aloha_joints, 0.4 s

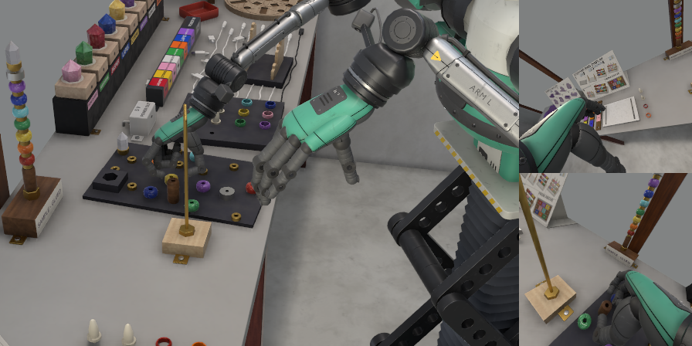R joints 48 65 -67 100 55 -34 53, 525 -244 863, 3 36 -93, 100 -5 1, 24, tips 16 20 107, 17 74 107, 6 44 74, -10 41 66, -21 39 59. L joints 88 74 -58 127 76 -89 49, 432 250 1174, 0 0 -100, -100 0 0, 96, tips 15 12 123, 21 -106 124, 4 -106 125, -13 -107 122, -28 -104 102. Torso joints 311. Base. Camera 712 1075 1751, -21 -81 -55, -97 23 4
[1.537, 1.296, -1.014, 2.211, 1.326, -1.553, 0.863, 1.00, 0.015, 0.012, 0.123, 0.021, -0.106, 0.124, 0.004, -0.106, 0.125, -0.013, -0.107, 0.122, -0.028, -0.104, 0.102, 0.836, 1.139, -1.170, 1.745, 0.953, -0.585, 0.922, 0.25, 0.016, 0.020, 0.107, 0.017, 0.074, 0.107, 0.006, 0.044, 0.074, -0.010, 0.041, 0.066, -0.021, 0.039, 0.059, 0.311, 0.000, 0.000, 0.000]

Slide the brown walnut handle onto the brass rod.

[1.537, 1.296, -1.014, 2.211, 1.326, -1.553, 0.863, 1.00, 0.015, 0.012, 0.123, 0.021, -0.106, 0.124, 0.004, -0.106, 0.125, -0.013, -0.107, 0.122, -0.028, -0.104, 0.102, 0.833, 1.138, -1.171, 1.730, 0.963, -0.574, 0.908, 0.25, 0.016, 0.020, 0.107, 0.017, 0.074, 0.107, 0.007, 0.044, 0.074, -0.010, 0.041, 0.066, -0.021, 0.039, 0.060, 0.311, 0.000, 0.000, 0.000]
